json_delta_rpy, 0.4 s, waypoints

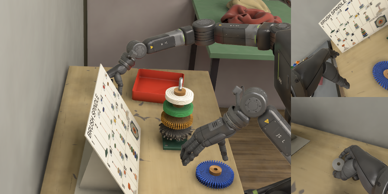R 727 -192 16, -1 50 -87, 100 0 0, 33, tips 15 15 124, 15 80 126, 7 45 63, -10 42 56, -22 42 51. L 454 401 185, 0 0 -100, -100 0 0, 96, tips 15 12 123, 21 -106 124, 4 -106 125, -13 -107 122, -28 -104 102. Base. Camera 724 1479 1027, -7 -85 -51, -100 5 6

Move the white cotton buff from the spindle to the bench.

{"right": {"position": {"x": -39.1, "y": 35.1, "z": 47.8}, "rotation": {"roll": 0.0, "pitch": -0.1, "yaw": 0.0}, "grip": 0.35, "thumb": {"thumb_x": 0.4, "thumb_y": 1.0, "thumb_z": 0.0}, "index": {"index_x": 0.5, "index_y": 1.3, "index_z": 0.0}, "middle": {"middle_x": 0.0, "middle_y": -1.1, "middle_z": 11.2}, "ring": {"ring_x": 0.1, "ring_y": -1.6, "ring_z": 9.7}, "little": {"little_x": 0.9, "little_y": -2.6, "little_z": 8.4}}, "left": {"position": {"x": -0.2, "y": 0.0, "z": 0.3}}, "base": {"forward": -0.1, "left": 0.0, "turn_left": 0.0}}
